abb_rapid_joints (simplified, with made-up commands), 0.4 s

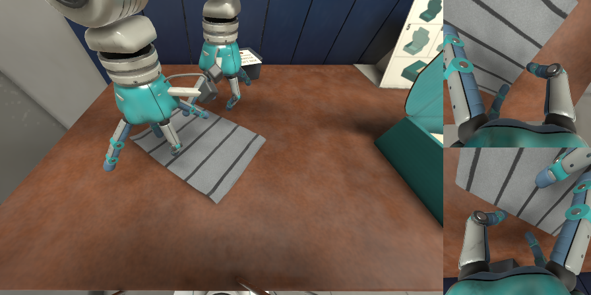R joints 89 14 -99 69 97 -64 31, 468 3 71, 1 0 -100, 76 65 1, 45, tips 0 -29 123, 96 0 108, 0 29 123, -96 0 109. L joints 94 33 -113 114 -98 52 -38, 337 107 70, -1 1 -100, -74 -67 0, 45, tips 0 29 123, 96 0 109, 0 -29 123, -96 0 108. Torso joints 500. Base. Head 0 52. Camera 152 0 286, 62 0 -79, 0 -100 0
T_ROB_R: MoveAbsJ [88.6,13.7,-99.4,68.7,96.9,-64.0,30.6], v10, fine, tool0;
T_ROB_R: g_MoveTo 45.3;
T_ROB_R: Set_thumb [0.0,-29.4,122.9];
T_ROB_R: Set_index [96.0,0.0,108.4];
T_ROB_R: Set_middle [0.0,29.3,122.9];
T_ROB_R: Set_ring [-96.1,0.0,108.5];
T_ROB_L: MoveAbsJ [94.5,33.2,-112.6,114.3,-98.0,52.4,-38.3], v10, fine, tool0;
T_ROB_L: g_MoveTo 45.1;
T_ROB_L: Set_thumb [0.0,29.3,123.2];
T_ROB_L: Set_index [96.1,0.0,108.7];
T_ROB_L: Set_middle [0.0,-29.2,122.9];
T_ROB_L: Set_ring [-96.0,0.0,108.4];
Set_torso [500.0];
Set_base [0.0,0.0,0.0];
Set_head [0.1,51.9];

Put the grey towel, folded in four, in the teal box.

T_ROB_R: MoveAbsJ [88.3,13.3,-99.5,68.5,96.5,-63.8,29.8], v10, fine, tool0;
T_ROB_R: g_MoveTo 46.2;
T_ROB_R: Set_thumb [0.0,-30.3,122.9];
T_ROB_R: Set_index [96.1,0.0,108.3];
T_ROB_R: Set_middle [0.0,29.6,123.0];
T_ROB_R: Set_ring [-96.2,0.0,108.4];
T_ROB_L: MoveAbsJ [94.2,32.6,-112.4,113.4,-97.9,52.4,-38.5], v20, fine, tool0;
T_ROB_L: g_MoveTo 45.8;
T_ROB_L: Set_index [96.0,0.0,108.8];
T_ROB_L: Set_middle [0.0,-29.3,122.9];
T_ROB_L: Set_ring [-96.1,0.0,108.3];
Set_head [0.1,51.8];
